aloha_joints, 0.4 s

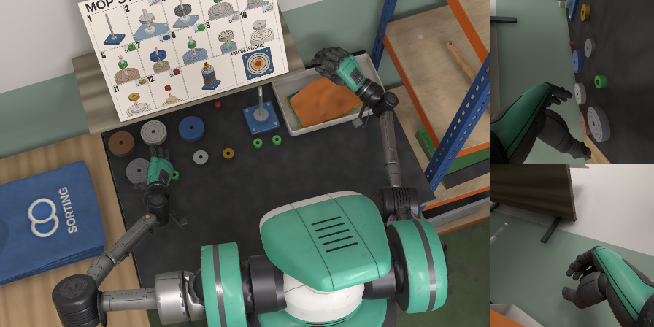R joints 46 5 5 45 115 -58 -104, 710 -119 134, 62 71 -34, 27 21 94, 20, tips 15 29 124, 21 64 125, 4 65 125, -12 64 122, -28 67 109. L joints 92 93 -118 126 -7 -39 37, 476 392 70, 51 57 -64, -78 62 -7, 96, tips 15 10 123, 21 -103 125, 4 -103 125, -12 -104 122, -28 -102 104. Torso joints 249. Base. Camera -278 143 1709, 41 -1 -91, -12 -99 -4
[1.612, 1.615, -2.063, 2.208, -0.125, -0.681, 0.649, 1.00, 0.015, 0.010, 0.123, 0.021, -0.103, 0.125, 0.004, -0.103, 0.125, -0.012, -0.104, 0.122, -0.028, -0.102, 0.104, 0.807, 0.088, 0.087, 0.785, 2.006, -1.008, -1.821, 0.21, 0.015, 0.029, 0.124, 0.021, 0.064, 0.125, 0.004, 0.065, 0.125, -0.012, 0.064, 0.122, -0.028, 0.067, 0.109, 0.249, 0.000, 0.000, 0.000]

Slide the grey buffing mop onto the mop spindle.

[1.603, 1.614, -2.061, 2.164, -0.141, -0.645, 0.670, 0.99, 0.015, 0.010, 0.123, 0.021, -0.103, 0.125, 0.004, -0.104, 0.125, -0.012, -0.103, 0.121, -0.028, -0.102, 0.103, 0.807, 0.088, 0.087, 0.785, 2.006, -1.008, -1.821, 0.21, 0.015, 0.029, 0.125, 0.021, 0.064, 0.125, 0.004, 0.065, 0.125, -0.012, 0.065, 0.122, -0.028, 0.067, 0.109, 0.249, 0.000, 0.000, 0.000]
